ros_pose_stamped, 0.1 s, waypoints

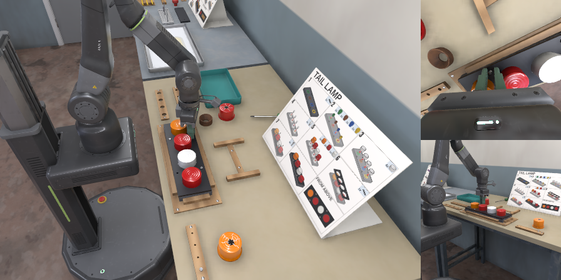R 371 -114 49, 1 0 -100, -36 -93 0, 15. Base. Camera 236 -891 760, 18 70 -69, 97 -25 0
pose: {position: {x: 0.3708, y: -0.1143, z: 0.0492}, orientation: {x: 0.983, y: -0.182, z: 0.003, w: 0.000}}
gripper: {position: 0.0147}
base: {forward: 0.0000, left: 0.0000, turn_left: 0.000}

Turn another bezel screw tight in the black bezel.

pose: {position: {x: 0.3711, y: -0.1143, z: 0.0500}, orientation: {x: 0.981, y: -0.194, z: -0.001, w: -0.001}}
gripper: {position: 0.0000}
base: {forward: 0.0006, left: 0.0003, turn_left: 0.000}
